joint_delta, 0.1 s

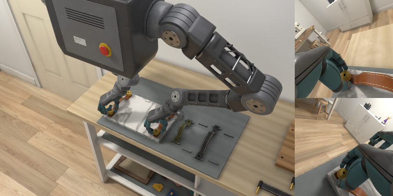R joints 13 58 -89 121 51 -37 -59, 71 -126 57, 0 0 -100, -47 88 0, 30, tips 15 24 124, 24 69 125, 6 69 125, -10 40 65. L joints 38 24 -117 110 56 -95 -125, 69 131 57, 0 0 -100, 63 -78 0, 31, tips 15 -24 125, 24 -69 126, 6 -69 125, -10 -40 65. Torso joints 553. Base. Camera -665 -621 1094, 59 43 -69, 54 -84 -6

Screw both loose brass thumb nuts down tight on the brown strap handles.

R611420430467607321270501t500500500i500500500m500500500r500500500 L455603596522539610641499t500500500i500500500m500501500r500500500 B500500500
